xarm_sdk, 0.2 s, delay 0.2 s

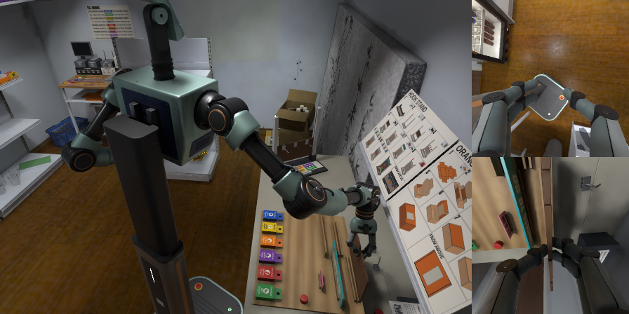R 288 -653 965, -25 -18 -95, 49 -87 4, 0, tips 0 -10 145, 12 7 146, -12 6 147. L 52 292 971, -34 14 -93, 82 52 -22, 39, tips 0 29 146, 12 -28 146, -12 -28 147. Base. Camera -555 -760 1878, 65 52 -55, 61 -79 -3
right.set_servo_cartesian([287.6, -653.5, 965.4, 177.5, 17.8, 28.7])
right.set_gripper_position(0)
right.move_thumb(0.0, -10.1, 144.5)
right.move_index(11.5, 6.6, 145.8)
right.move_middle(-11.5, 6.5, 146.6)
left.set_servo_cartesian([52.3, 291.6, 971.2, -166.8, -17.1, 118.6])
left.set_gripper_position(266)
left.move_thumb(0.0, 28.7, 145.7)
left.move_index(11.5, -27.6, 146.2)
left.move_middle(-11.5, -28.2, 146.8)
base.move(0.0, 0.0, 0.0)

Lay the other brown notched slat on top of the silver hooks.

right.set_servo_cartesian([287.7, -653.6, 986.6, 177.8, 17.8, 28.6])
right.move_thumb(0.0, 17.6, 127.6)
right.move_index(11.5, -13.9, 134.8)
right.move_middle(-11.5, -16.8, 133.9)
left.set_servo_cartesian([52.5, 291.7, 971.1, -166.8, -17.0, 118.6])
left.set_gripper_position(267)
left.move_index(11.5, -28.0, 146.2)
left.move_middle(-11.5, -28.1, 146.9)
base.move(0.1, 0.1, 0.0)
